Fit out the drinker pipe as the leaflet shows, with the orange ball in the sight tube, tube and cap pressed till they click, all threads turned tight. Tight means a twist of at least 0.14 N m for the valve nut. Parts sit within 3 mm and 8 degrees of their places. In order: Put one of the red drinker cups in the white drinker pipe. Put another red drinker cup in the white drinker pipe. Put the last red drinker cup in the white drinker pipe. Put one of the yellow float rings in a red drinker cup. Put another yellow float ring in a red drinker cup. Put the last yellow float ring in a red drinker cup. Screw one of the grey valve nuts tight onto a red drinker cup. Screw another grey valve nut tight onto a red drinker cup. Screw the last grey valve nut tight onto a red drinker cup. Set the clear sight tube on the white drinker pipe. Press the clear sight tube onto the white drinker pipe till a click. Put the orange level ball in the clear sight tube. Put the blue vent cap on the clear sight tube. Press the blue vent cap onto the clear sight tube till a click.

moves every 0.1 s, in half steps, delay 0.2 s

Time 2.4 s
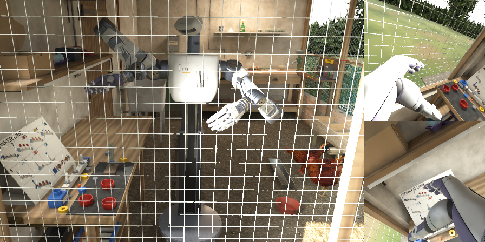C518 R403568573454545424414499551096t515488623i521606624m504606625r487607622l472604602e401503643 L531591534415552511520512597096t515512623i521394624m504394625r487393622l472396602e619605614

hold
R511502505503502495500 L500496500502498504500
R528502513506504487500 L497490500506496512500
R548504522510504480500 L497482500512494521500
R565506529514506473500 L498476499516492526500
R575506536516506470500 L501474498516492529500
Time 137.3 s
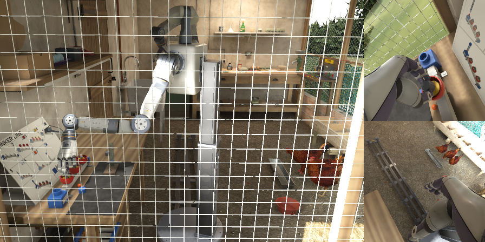C518 R465555753467592519582518555096t515488623i521606624m504606625r487607622l472604602e511479783 L370655543500600500492500600019t515471624i523436625m506437626r490459557l478459552e450613585

L499500502502608501500
L499500502502608501500r499499499
L499500502502604501500
L499500502502596501500
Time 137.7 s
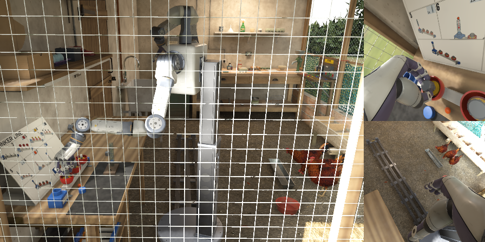C518 R465555753467592519582518555096t515488623i521606624m504606625r487607622l472604602e511479783 L370655543501600500574500567019t515471624i524436625m506436626r490458557l478458551e469610570

L499500502502582501500
L499500502502550501500
hold
hold
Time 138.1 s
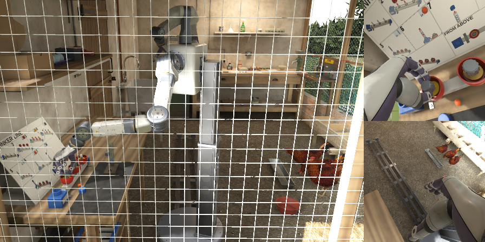C518 R465555753467592520582518555096t515488623i521606624m504606625r487607622l472604602e511479783 L370655543500600499600500508019t515471624i523436625m506437626r489457556l478458551e475597556

hold
Lt501491498i500504499m500504498
L499500502503494500500t500501500i500501500m500501500
L499500502500492500500t500502500i500498500m500498500
L500500503500484500500t500504500i500495500m500496500
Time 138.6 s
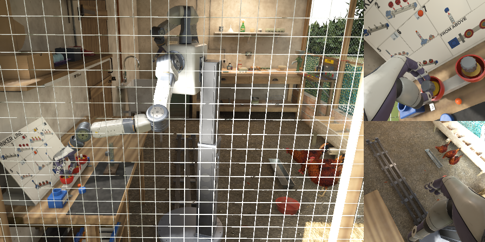C518 R465555753467592520582518555096t515488623i521606624m504606625r487607622l472604602e511479783 L370655543500600500600500504020t515471624i524436625m506437626r489457556l478458551e474595554

L502502501501458498500t500506500i500492500m500491500r500501502l500501501
L500500500501430498500t501505500i500495500m500491499r501503503l501502505
L498500499500414500500t501502500m500495499r500502506l500501503
L498500499497406500500m500499500r500501504l501502503
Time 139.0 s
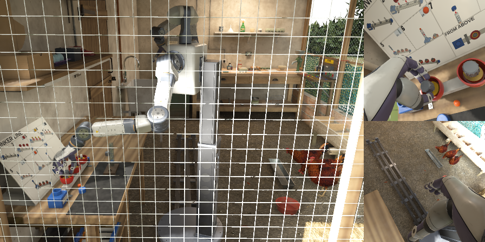C518 R465555753467592520582518555096t515488623i521606624m504606625r487607622l472604602e511479783 L370656544500600500598500520030t514476624i524431625m506432626r490458556l478458551e475598556

L498500499498400499500m500501500l501502503
L499498502498400499500i500499500r500500502
L499500502498400499500m500501500r500500502
L500500500498400499500r500500502l500500502
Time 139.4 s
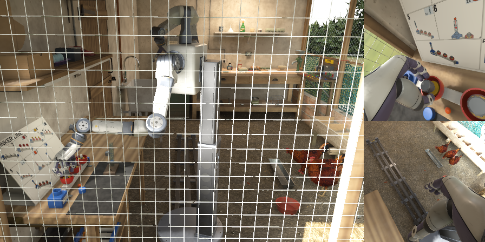C518 R465555753467592520582518555096t515488623i521606624m504606625r487607622l472604602e511479783 L370656543500600501564500577035t515478624i524429625m506427625r490460562l479461556e469610570

L500500500500402497500r500500502e406494556
L500500500500402497500r500500502
L498500499500400497500
L499500502501400498500
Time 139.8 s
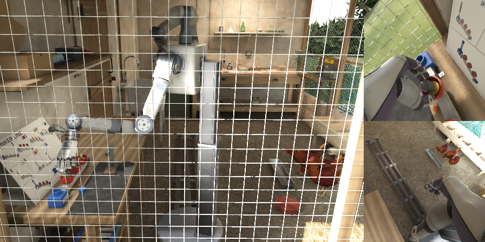C518 R465555753467592520582518555096t515488623i521606624m504606625r487607622l472604602e511479783 L370656543499600501496499600035t515478624i524428625m506428625r490460565l478462559e452614584

L500500503498404499500
L500500500498412499500
L500498500501430498500
L502498501501464498500
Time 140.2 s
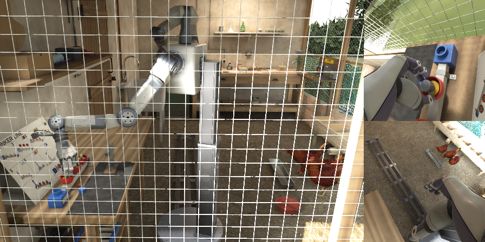C518 R465555753467592520582518555096t515488623i521606624m504606625r487607622l472604602e511479783 L370656543499600500430499572035t515478624i524428625m506428625r490460566l478462559e430604592

hold
hold
hold
Lt500495500i500505500m500505500
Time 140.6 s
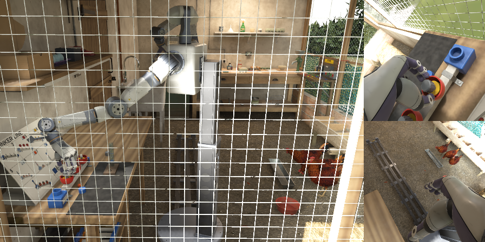C518 R465555753467592520582518555096t515488623i521606624m504606625r487607622l472604602e511479783 L370656543500600500411500546035t515478624i524428625m506428625r490460566l478462559e420593592

hold
Li500505500m500505500
Lt500496500i500505500m500505500
Lt500496500i500505500m500505500
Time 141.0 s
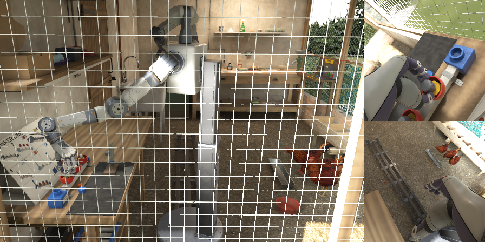C518 R465555753467592519582518555096t515488623i521606624m504606625r487607622l472604602e511479783 L370655543500600500411500546028t515475624i524432625m506432625r490460566l478462559e420593592

Lt500499500i500505500m500505500
Lt500497499i500501499m500501499
Lt500490497i499504498m500503498r500499498l501499499
Lt501483495i499507498m500506497r500500497l501499497
Lt501483495i499508498m500507497r500500497
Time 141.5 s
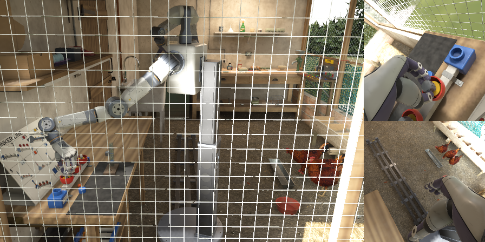C518 R465555753467592519582518555096t515488623i521606624m504606625r487607622l472604602e511479783 L370655543500600500411500546022t515473625i524436626m506436626r490460566l478462559e420593592

L500500500500508500500m500508497r500500497l501500497
L500500500500526500500i498509498r500500497
L500500500500552500500r500500497l500500498
L500500500499582502500m499508497r500500497l500500498
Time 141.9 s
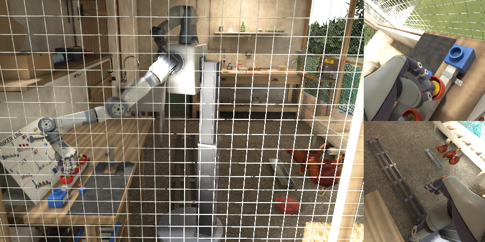C518 R465555753467592519582518555096t515488623i521606624m504606625r487607622l472604602e511479783 L370656543500600500413500548020t515471624i524436625m507436625r490460562l479461556e421594592

L500500500499602502500e607576473
L500500500500610500500i499508497r500499498l500499498
L500500500502610501500
L500500500502608501500
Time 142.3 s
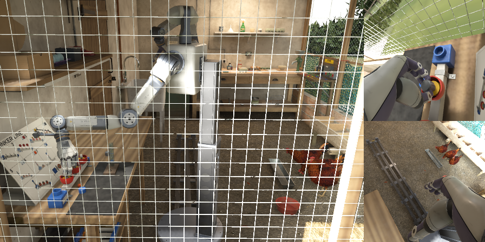C518 R465555753467592519582518555096t515488623i521606624m504606625r487607622l472604602e511479783 L370656543500600500451500587019t515471624i524436626m506437625r490460559l479461553e437609590

L500500500500608500500r500499499l500499499
L500500500500610500500e593482424
L500500500502610501500
L500500500502610501500r499499499l500499499
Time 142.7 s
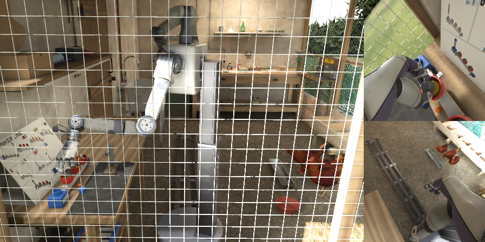C518 R465555753467592519582518555096t515488623i521606624m504606625r487607622l472604602e511479783 L370656543501600500530500595019t515471624i524436625m506437625r490459557l478459552e460614579

L499498502502604501500
L499500502502596501500
L499500502502586501500
L500498500502554501500
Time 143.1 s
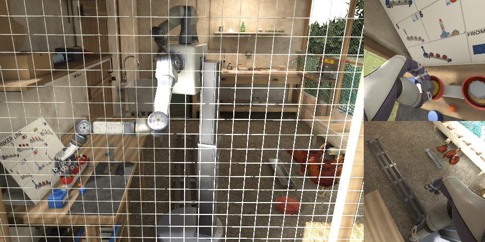C518 R465555753467592520582518555096t515488623i521606624m504606625r487607622l472604602e511479783 L370656543501600499590500544019t515470624i524436625m506436625r490458556l478458551e474604562

hold
hold
hold
Lt501492498i499505499m500505498
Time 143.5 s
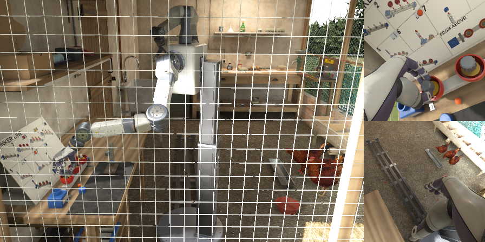C518 R465555753467592520582518555096t515488623i521606624m504606625r487607622l472604602e511479783 L370656543500600499600500504019t515471624i524436625m506436625r490458556l478458551e475594554

L497500500503494500500t500499500i500501500m500501500
L497500500501490498500t500502500i500498500m500498500
L500500500500484500500t500503500i500496500m500496500
L500500500500458500500t501505500i500493500m500493500r500501502l500501501
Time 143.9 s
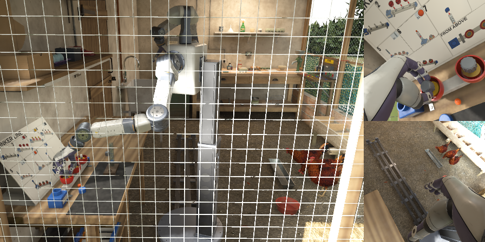C518 R465555753467592520582518555096t515488623i521606624m504606625r487607622l472604602e511479783 L370656543500600500600500506021t514472624i524436625m505436625r490458556l478458551e474595554

L500500500500430500500t501505500m500493500r500501504l500502504
L498500499500412500500m501496500l501503504
L497500498500404500500r500501506l501501505
L497498498498400499500
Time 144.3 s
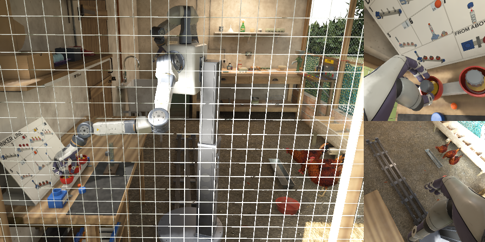C518 R465555753467592520582518555096t515488623i521606624m504606625r487607622l472604602e511479783 L370656544500600501591500541034t515477624i524429625m506428625r490459559l478460553e475600558

L498498499498400499500r500500504l500500503
L498500499498400499500r500500502
L498500499500400497500r500500502l500500502
L500500500500400497500l501500501
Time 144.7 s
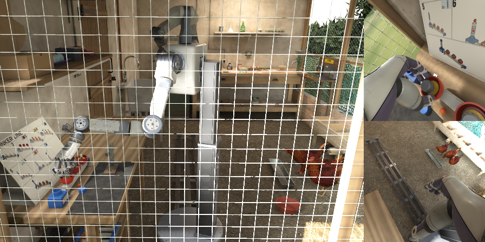C518 R465555753467592520582518555096t515488623i521606624m504606625r487607622l472604602e511479783 L370656543499600501541500591035t515478624i524428625m506428625r490460564l478461558e466612573

L500500500498400499500l501500501e401482550
L500500500498400499500
L498498499500402497500
L499498502501406498500
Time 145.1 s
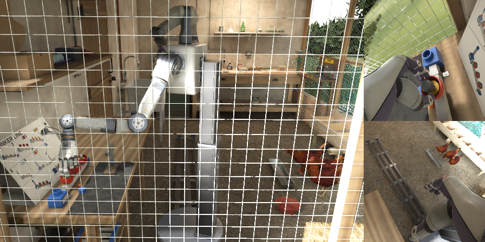C518 R465555753467592520582518555096t515488623i521606624m504606625r487607622l472604602e511479783 L370656543499600500469500595035t515478624i524428625m506428625r490460566l479461559e446612586

L500498500501410498500
L502500501500430497500
L500498500498464499500
hold
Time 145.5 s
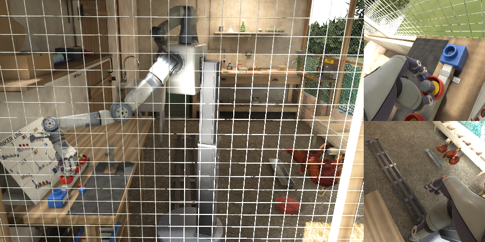C518 R465555753467592520582518555096t515488623i521606624m504606625r487607622l472604602e511479783 L370656543500600501416499554035t515478624i524428625m506428625r490460566l479461559e425599592

hold
L502500501
hold
hold
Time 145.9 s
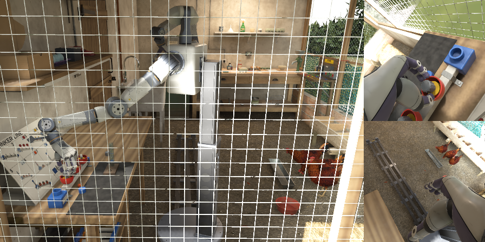C518 R465555753467592520582518555096t515488623i521606624m504606625r487607622l472604602e511479783 L370656543500600500411500546035t515478624i524428625m506428625r490460566l479461559e420593591

Lt500496500i500505500m500505500
hold
Lt500496500i500505500m500505500
Lt500497500i500505500m500505500
